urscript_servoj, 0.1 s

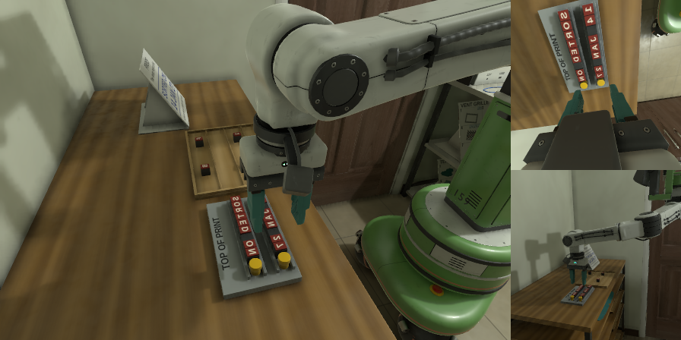R joints -77 79 96 70 -82 -80 91, 777 345 114, 0 0 -100, -100 -8 0, 51. Torso joints 533. Base. Camera 863 634 412, -15 -79 -59, -98 18 0
servoj([-1.3353, 1.3735, 1.6753, 1.2233, -1.4233, -1.4024, 1.5851])
rq_move(116)
set_torso([0.533])
set_base([0.000, 0.000, 0.0000])

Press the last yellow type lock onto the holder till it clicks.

servoj([-1.3265, 1.4080, 1.6492, 1.2498, -1.4445, -1.4413, 1.5580])
rq_move(8)
set_base([0.000, 0.000, -0.0002])
